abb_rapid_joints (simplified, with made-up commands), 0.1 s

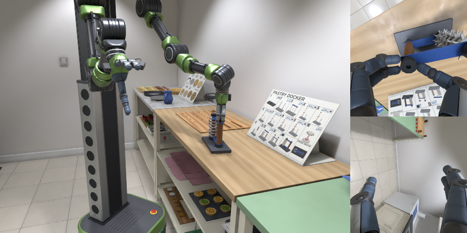R joints 35 9 121 0 -106 -1, 533 -537 374, 74 -50 -45, 38 -25 89, 126, tips 0 -75 146, 12 74 147, -12 74 147. L joints -25 42 41 -30 -109 -51, 618 28 152, 0 0 -100, -29 96 0, 27, tips 0 22 129, 12 -22 131, -12 -21 131. Torso joints 824. Base. Camera 966 -1069 482, -46 85 -26, 88 48 1
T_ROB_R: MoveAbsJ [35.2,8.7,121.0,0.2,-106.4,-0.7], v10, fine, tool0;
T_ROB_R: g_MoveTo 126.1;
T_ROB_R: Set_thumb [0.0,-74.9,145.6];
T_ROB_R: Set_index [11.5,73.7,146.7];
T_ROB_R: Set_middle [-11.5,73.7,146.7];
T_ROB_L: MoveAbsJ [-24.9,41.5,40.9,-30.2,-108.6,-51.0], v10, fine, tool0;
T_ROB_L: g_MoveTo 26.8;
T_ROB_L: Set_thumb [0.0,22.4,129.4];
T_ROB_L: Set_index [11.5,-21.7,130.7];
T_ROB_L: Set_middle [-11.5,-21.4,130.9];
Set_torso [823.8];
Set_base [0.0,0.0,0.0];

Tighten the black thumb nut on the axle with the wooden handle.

T_ROB_R: MoveAbsJ [35.2,8.6,121.1,0.3,-106.5,-0.7], v10, fine, tool0;
T_ROB_R: Set_index [11.5,73.6,146.8];
T_ROB_R: Set_middle [-11.5,73.6,146.8];
T_ROB_L: MoveAbsJ [-26.6,32.6,56.4,-39.2,-96.2,-80.6], v800, fine, tool0;
T_ROB_L: g_MoveTo 17.4;
T_ROB_L: Set_thumb [0.0,17.4,129.4];
T_ROB_L: Set_index [11.5,-16.7,130.8];
T_ROB_L: Set_middle [-11.5,-16.4,130.9];
